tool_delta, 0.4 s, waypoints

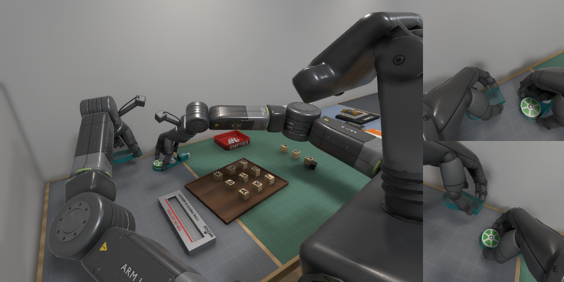R -181 396 658, -36 91 -21, -52 0 86, 32, tips 15 14 124, 15 79 125, 6 43 72, -10 40 63, -22 40 55. L -261 354 662, 28 95 15, 47 0 -88, 35, tips 16 -22 124, 24 -71 125, 6 -73 125, -10 -43 56, -22 -41 51. Base. Camera 418, -1 44 90, 100 2 0

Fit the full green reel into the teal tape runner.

R505500488499500502502t500498500i500502500m500501502r500500503l501500503 L501500500500500500485t503470491i498514496m500515496r500500500l500500500 B501500500
